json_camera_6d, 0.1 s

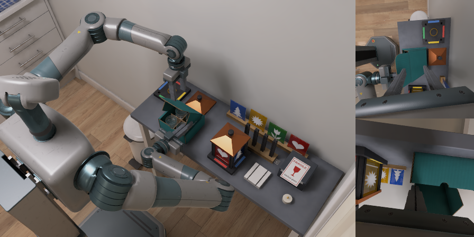R 53 24 1582, 66 -54 53, -75 -51 41, 2. L 3 -112 1508, 4 60 80, 58 -67 47, 60. Base. Camera 1405, -7 -58 -81
{"right": {"position": [0.053, 0.024, 1.582], "rotation": [-0.053, 0.669, 0.742, -0.753, -0.514, 0.410], "gripper": 0.002}, "left": {"position": [0.003, -0.112, 1.508], "rotation": [-0.816, -0.442, 0.373, 0.577, -0.669, 0.469], "gripper": 0.060}, "base": [0.000, 0.000, 0.000]}

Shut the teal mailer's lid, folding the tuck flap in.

{"right": {"position": [0.053, 0.024, 1.583], "rotation": [-0.054, 0.675, 0.736, -0.752, -0.513, 0.415], "gripper": 0.000}, "left": {"position": [0.003, -0.094, 1.513], "rotation": [-0.774, -0.489, 0.403, 0.633, -0.631, 0.449], "gripper": 0.060}, "base": [0.000, 0.000, 0.000]}
